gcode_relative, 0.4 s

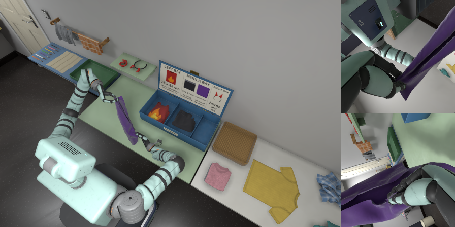R 412 70 259, -14 76 63, 45 62 -65, 0, tips 12 37 105, 18 40 105, 3 37 105. L 421 155 576, 46 -85 -25, 89 41 21, 0, tips 11 -39 102, 18 -44 105, 2 -43 104. Base. Camera 20 -422 1385, 48 28 -83, 51 -86 1

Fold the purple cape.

T1 G91 G1 X1.8 Y-7.0 Z4.0 A-1.6 B-2.2 C0.0 S0.0
T2 G91 G1 X2.8 Y1.0 Z0.2 A0.3 B0.4 C3.5 S0.0
